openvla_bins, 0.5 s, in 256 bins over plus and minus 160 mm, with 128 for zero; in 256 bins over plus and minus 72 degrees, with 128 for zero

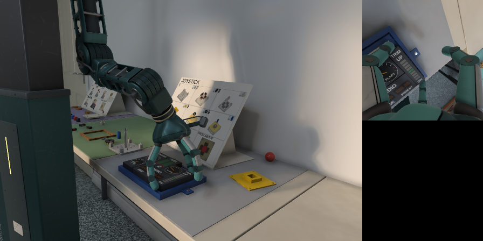R 4 140 621, 26 96 -11, -36 -1 -93, 117, tips 0 -74 153, 48 28 154, -62 36 152. Base. Camera 1122, 3 -98 -22

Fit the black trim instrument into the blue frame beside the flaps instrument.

128 127 128 128 128 128 250 128 122 127 143 137 127 121 132 128 128 128 128
